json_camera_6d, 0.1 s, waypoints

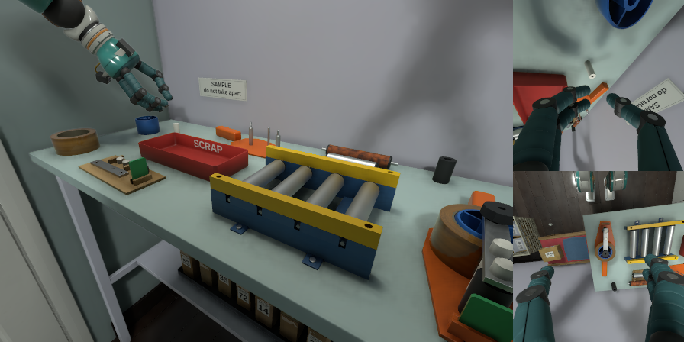R 218 -129 92, 0 91 42, -79 -25 55, 126, tips 0 -75 146, 12 74 147, -12 74 147. L -223 -170 577, 63 61 49, 16 -71 68, 23, tips 0 20 146, 12 -20 146, -12 -19 147. Base. Camera 190, 0 -91 -42
{"right": {"position": [0.218, -0.129, 0.092], "rotation": [-0.609, 0.333, -0.720, -0.793, -0.254, 0.553], "gripper": 0.126, "thumb": [0.000, -0.075, 0.146], "index": [0.012, 0.074, 0.147], "middle": [-0.012, 0.074, 0.147]}, "left": {"position": [-0.223, -0.170, 0.577], "rotation": [-0.763, 0.352, 0.542, 0.158, -0.712, 0.685], "gripper": 0.023, "thumb": [0.000, 0.020, 0.146], "index": [0.012, -0.020, 0.146], "middle": [-0.012, -0.019, 0.147]}, "base": [0.000, 0.000, 0.000]}

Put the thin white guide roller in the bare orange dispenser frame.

{"right": {"position": [0.218, -0.129, 0.092], "rotation": [-0.609, 0.336, -0.719, -0.793, -0.258, 0.552], "gripper": 0.126, "thumb": [0.000, -0.075, 0.146], "index": [0.012, 0.074, 0.147], "middle": [-0.012, 0.074, 0.147]}, "left": {"position": [-0.209, -0.171, 0.580], "rotation": [-0.869, -0.013, 0.494, 0.420, -0.546, 0.724], "gripper": 0.023, "thumb": [0.000, 0.021, 0.146], "index": [0.012, -0.020, 0.146], "middle": [-0.012, -0.019, 0.147]}, "base": [0.001, 0.000, 0.001]}
